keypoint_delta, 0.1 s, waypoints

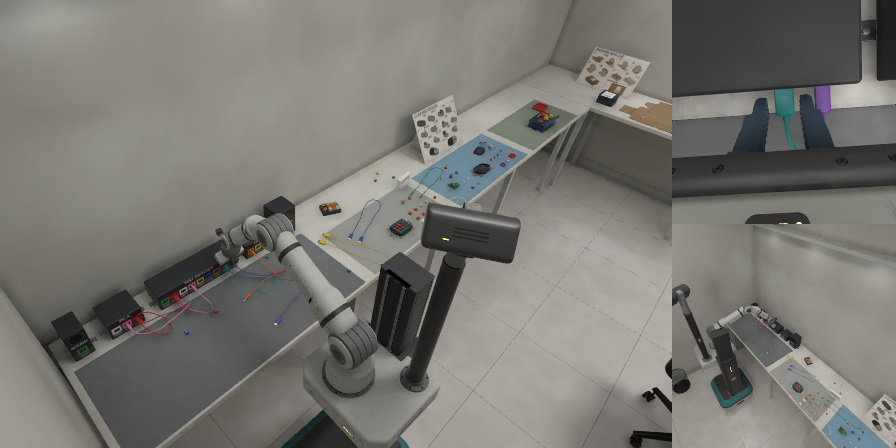R -385 1351 1243, -27 93 27, 70 -1 72, 29. Base. Camera 1419, 4 66 75, 100 -6 0

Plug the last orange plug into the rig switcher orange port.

R516478495496500487487500495 B500500500
